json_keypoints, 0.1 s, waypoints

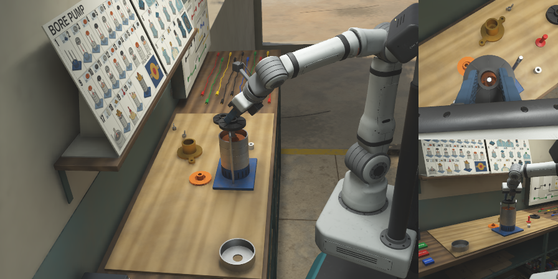R 422 240 227, 63 -9 -77, -15 -99 0, 32. Base. Camera -178 1280 871, 48 -71 -51, -86 -51 -9
{"arm": {"points": [345.7, 250.9, 319.5, 425.5, 265.4, 227.3, 417.8, 214.1, 227.2]}, "base": [0.0, 0.0, 0.000]}

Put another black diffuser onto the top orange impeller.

{"arm": {"points": [345.3, 250.8, 292.2, 422.6, 249.6, 199.9, 419.7, 229.7, 199.9]}, "base": [-0.1, 0.0, 0.000]}
